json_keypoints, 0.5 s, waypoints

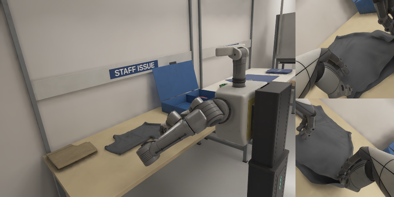R 514 -94 867, 4 1 -100, 99 12 4, 0, tips 18 48 132, 26 60 135, 6 60 135, -11 55 131. L 531 93 848, 8 -2 -100, -98 20 -8, 28, tips 15 -28 135, 25 -73 136, 7 -73 135, -11 -74 132. Base. Camera -386 999 1549, 74 -61 -29, -66 -75 -11
{"right": {"points": [509.5, -94.5, 987.1, 503.8, -94.8, 866.8, 523.7, -92.4, 867.6], "thumb": [18.3, 47.8, 131.9], "index": [25.8, 59.7, 134.8], "middle": [6.0, 59.8, 134.6], "ring": [-11.0, 55.4, 131.5]}, "left": {"points": [521.8, 95.3, 967.9, 507.7, 98.4, 846.4, 555.1, 88.6, 850.3], "thumb": [14.9, -28.4, 134.6], "index": [24.6, -73.0, 135.7], "middle": [6.6, -73.2, 135.3], "ring": [-11.4, -74.0, 131.7]}, "base": [0.0, 0.0, 0.000]}

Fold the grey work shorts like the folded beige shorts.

{"right": {"points": [509.1, -93.5, 986.9, 503.5, -94.3, 866.6, 523.3, -91.8, 867.3], "thumb": [20.2, 68.5, 121.8], "index": [22.6, 45.6, 128.9], "middle": [6.4, 54.0, 132.0], "ring": [-11.0, 55.3, 131.5]}, "left": {"points": [517.2, 96.9, 943.9, 498.9, 100.5, 821.9, 555.2, 88.7, 826.8], "thumb": [13.6, -22.7, 134.6], "index": [24.6, -79.0, 135.8], "middle": [6.6, -79.2, 135.3], "ring": [-11.4, -80.0, 131.7]}, "base": [0.0, -0.7, 0.000]}
